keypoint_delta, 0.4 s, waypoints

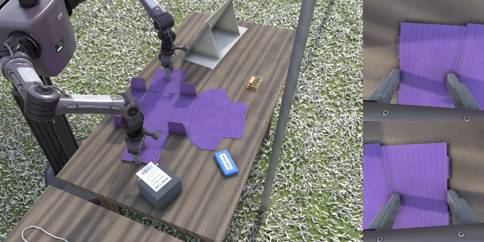R -231 1139 894, 1 100 5, -20 5 -98, 71. L -124 1138 1405, -2 100 -5, -20 -5 -98, 71. Base. Camera 1156, -4 73 68, 100 6 0

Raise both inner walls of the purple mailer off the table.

R500472504503495508505505518 L498472496500494492499503482 B500500500
